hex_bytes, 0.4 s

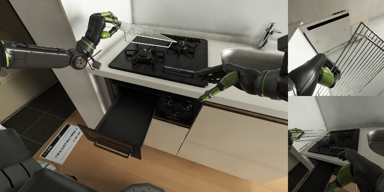R 179 258 295, -75 64 17, 23 1 97, 96, tips 15 -12 123, 21 106 124, 4 106 125, -13 107 122, -28 104 102. L -108 163 570, 66 7 75, -14 99 3, 0, tips 16 -36 123, 21 -48 125, 5 -48 124, -12 -48 121, -28 -49 109. Camera 576, 0 72 69, 100 0 0

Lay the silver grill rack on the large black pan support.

7FD8007FD8018008000008008008008008008008008008008008008008008008007EB80FB7E68D561927FFF7FE80280D8008037F27FE80E7EB800800800800800800
